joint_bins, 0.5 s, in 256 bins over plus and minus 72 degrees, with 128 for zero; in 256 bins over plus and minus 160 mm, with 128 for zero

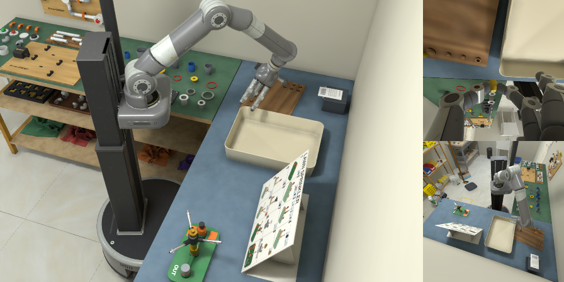R joints -12 45 6 87 -15 85 95, 537 201 157, -44 11 -89, -30 -95 3, 10, tips 0 -18 175, 30 96 176, 0 15 177, -30 95 176. Torso joints 828. Base. Camera 337 -1371 1413, 0 70 -71, 100 -1 0

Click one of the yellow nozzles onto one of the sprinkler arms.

150 101 128 167 133 104 105 0 128 129 128 128 128 128 128 127 127 128 128 128 128 128 128 128
